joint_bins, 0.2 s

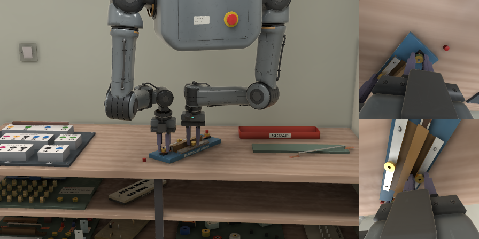R joints -3 0 -43 91 53 -88 8, 331 -47 48, 0 0 -100, -31 -95 0, 27. L joints -9 8 -24 100 -64 -86 -113, 280 87 48, 1 0 -100, 36 93 0, 21. Torso joints 634. Base. Camera -1661 488 713, 94 -23 -27, -24 -97 -1

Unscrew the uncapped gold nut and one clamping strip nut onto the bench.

128 128 129 128 128 128 128 0 128 128 129 128 126 128 126 0 128 128 128 128
